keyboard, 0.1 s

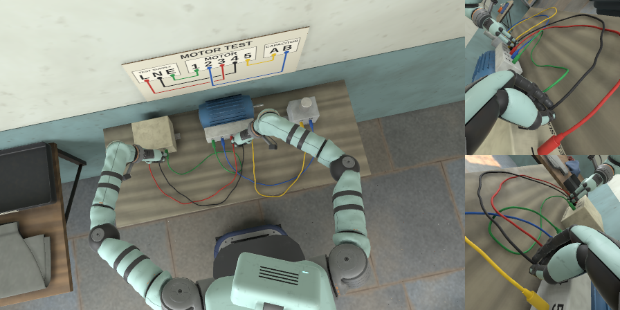R -1 1421 341, 0 100 0, -98 0 -20, 4, tips 13 32 104, 18 47 104, 4 50 105. L -318 1420 278, 0 100 0, -98 0 -20, 4, tips 13 -31 104, 18 -46 105, 3 -49 105. Base. Camera 1485, -3 98 21, 100 3 0

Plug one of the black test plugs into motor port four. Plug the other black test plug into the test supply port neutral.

R> w2 x4 L> w2 x4
